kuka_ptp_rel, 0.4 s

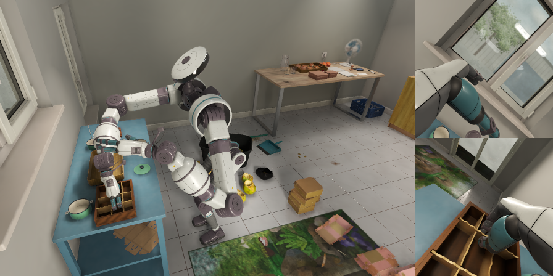R joints 114 10 -106 86 -80 36 160, 657 265 52, 0 2 -100, 1 100 2, 2, tips 22 47 153, 29 70 154, 6 68 154. L joints 32 44 26 138 67 -46 78, 599 297 475, 47 -88 -10, -87 -44 -24, 119, tips 21 14 152, 30 -130 154, 6 -130 154. Torso joints 426. Base. Camera 577 1345 1078, -33 -79 -52, -92 38 1

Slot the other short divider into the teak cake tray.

R: PTP_REL {A1 3.46, A2 1.45, A3 1.94, A4 2.85, A5 1.08, A6 2.05, A7 1.75}
R: GRIP(30.1)
R: SET_thumb({thumb_x -0.2, thumb_y -13.5, thumb_z 0.0})
R: SET_index({index_x 0.0, index_y 12.5, index_z -0.1})
R: SET_middle({middle_x 0.0, middle_y 13.9, middle_z -0.1})
L: PTP_REL {A1 0.02, A2 0.00, A3 -0.05, A4 -0.02, A5 -0.03, A6 0.00, A7 0.01}
